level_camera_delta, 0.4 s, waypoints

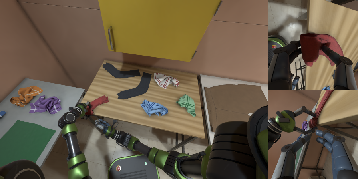R -250 790 284, -79 14 59, 38 87 30, 14, tips 0 -16 146, 12 15 147, -12 16 146. L -340 803 372, 7 93 35, 19 -36 91, 45, tips 0 32 145, 12 -30 146, -12 -30 146. Base. Head -9 54. Camera 1595, 0 81 58, 100 0 0

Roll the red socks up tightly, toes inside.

R500500500500500500501t500500500i500500500m500500500 L499492499523500495506t500503501i500497501m500497501 B500500500 E500500
